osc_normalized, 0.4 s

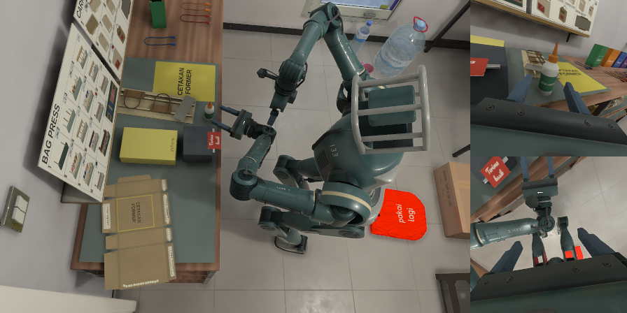R 341 -44 244, 0 0 -100, 0 -100 0, 110. L 535 -50 59, 99 -11 -7, -11 -99 1, 64. Base. Camera 391 638 1259, 2 -41 -91, -94 -31 12

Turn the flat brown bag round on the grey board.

[0.000, 0.000, 0.000, 0.000, 0.000, 0.000, -1.00, -0.024, 0.041, 0.206, 0.000, 0.000, 0.000, -0.16, 0.000, 0.000, 0.000]
